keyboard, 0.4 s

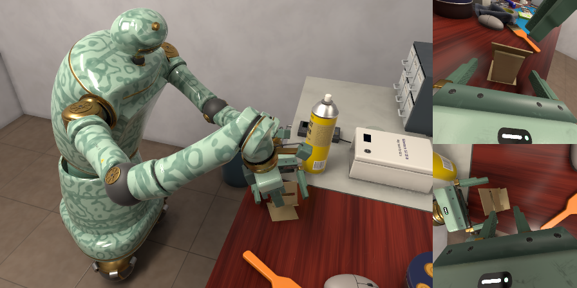R 135 541 545, 35 92 18, 13 14 -98, 36. L 163 608 604, 12 37 -92, -99 0 -13, 110. Camera 1390, 0 59 80, 100 0 0

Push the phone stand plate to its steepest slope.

R> a43 r36 s9 z74 L> a9 r10 w24 i1 e3 l7
